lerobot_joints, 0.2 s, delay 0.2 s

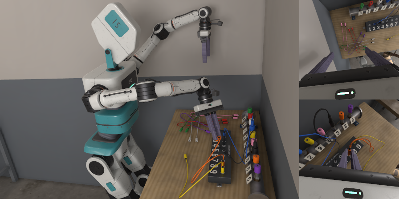R joints 105 12 -111 69 -98 87 -73, 624 -163 965, 31 -39 -87, -77 -64 1, 13. L joints 141 28 -134 52 133 -107 13, 517 323 1216, 0 0 -100, 0 -100 0, 128. Torso joints 342. Base. Camera 746 -1303 1659, -33 86 -39, 94 31 -11
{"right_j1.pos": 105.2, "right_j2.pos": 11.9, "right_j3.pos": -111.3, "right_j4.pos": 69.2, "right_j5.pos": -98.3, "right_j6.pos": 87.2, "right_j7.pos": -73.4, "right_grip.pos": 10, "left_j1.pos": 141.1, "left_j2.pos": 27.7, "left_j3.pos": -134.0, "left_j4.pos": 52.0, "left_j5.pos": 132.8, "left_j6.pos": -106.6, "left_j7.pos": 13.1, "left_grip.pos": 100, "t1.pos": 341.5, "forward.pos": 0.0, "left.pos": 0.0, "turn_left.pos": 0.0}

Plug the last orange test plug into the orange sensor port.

{"right_j1.pos": 102.7, "right_j2.pos": 6.6, "right_j3.pos": -121.2, "right_j4.pos": 55.3, "right_j5.pos": -115.1, "right_j6.pos": 77.7, "right_j7.pos": -79.4, "right_grip.pos": 0, "left_j1.pos": 141.1, "left_j2.pos": 27.7, "left_j3.pos": -134.0, "left_j4.pos": 52.0, "left_j5.pos": 132.8, "left_j6.pos": -106.6, "left_j7.pos": 13.0, "left_grip.pos": 100, "t1.pos": 341.5, "forward.pos": 0.0, "left.pos": 0.0, "turn_left.pos": 0.0}
